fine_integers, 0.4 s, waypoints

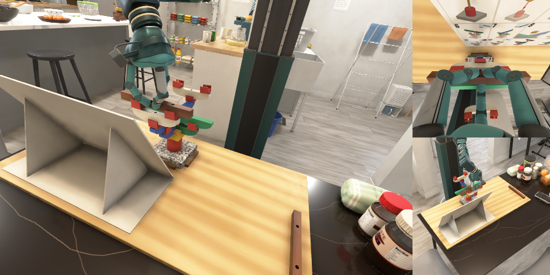R 584 -202 241, -7 -2 -100, -54 -84 5, 16, tips 0 -14 148, 11 6 149, -19 11 152. Base. Camera 977 51 444, -81 -23 -54, -34 93 12
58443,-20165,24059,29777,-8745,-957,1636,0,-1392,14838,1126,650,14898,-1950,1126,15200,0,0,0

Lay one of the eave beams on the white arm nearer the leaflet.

58376,-20143,23351,30006,-8251,-665,112,0,-978,14645,20,4,14259,-26,12,14198,-3,0,-1
